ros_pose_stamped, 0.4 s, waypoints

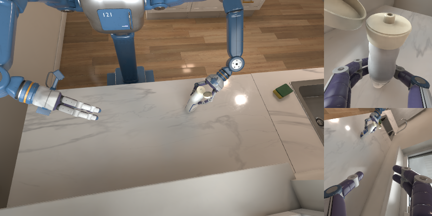R 706 -76 352, 19 82 -54, 53 38 76, 66, tips 0 -42 145, 12 41 147, -12 41 147. L 582 369 115, 37 -69 -62, -87 -49 2, 40, tips 0 33 145, 12 -23 146, -12 -23 146. Camera 939 77 837, -41 13 -90, 15 99 7
right_pose: {position: {x: 0.7064, y: -0.0765, z: 0.3525}, orientation: {x: -0.289, y: -0.830, z: -0.475, w: 0.050}}
right_gripper: {position: 0.0658}
right_thumb: {thumb_x: 0.0000, thumb_y: -0.0420, thumb_z: 0.1451}
right_index: {index_x: 0.0115, index_y: 0.0409, index_z: 0.1466}
right_middle: {middle_x: -0.0115, middle_y: 0.0409, middle_z: 0.1466}
left_pose: {position: {x: 0.5821, y: 0.3687, z: 0.1150}, orientation: {x: 0.780, y: -0.451, z: 0.370, w: 0.225}}
left_gripper: {position: 0.0395}
left_thumb: {thumb_x: 0.0000, thumb_y: 0.0333, thumb_z: 0.1454}
left_index: {index_x: 0.0115, index_y: -0.0233, index_z: 0.1459}
left_middle: {middle_x: -0.0115, middle_y: -0.0233, middle_z: 0.1459}

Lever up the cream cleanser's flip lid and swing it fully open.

right_pose: {position: {x: 0.7078, y: -0.0762, z: 0.3519}, orientation: {x: -0.289, y: -0.829, z: -0.475, w: 0.051}}
right_gripper: {position: 0.0663}
right_thumb: {thumb_x: 0.0000, thumb_y: -0.0420, thumb_z: 0.1450}
right_index: {index_x: 0.0115, index_y: 0.0412, index_z: 0.1466}
right_middle: {middle_x: -0.0115, middle_y: 0.0412, middle_z: 0.1466}
left_pose: {position: {x: 0.5835, y: 0.3686, z: 0.1134}, orientation: {x: 0.781, y: -0.450, z: 0.370, w: 0.225}}
left_gripper: {position: 0.0246}
left_thumb: {thumb_x: 0.0000, thumb_y: 0.0148, thumb_z: 0.1410}
left_index: {index_x: 0.0115, index_y: -0.0105, index_z: 0.1417}
left_middle: {middle_x: -0.0115, middle_y: -0.0098, middle_z: 0.1417}
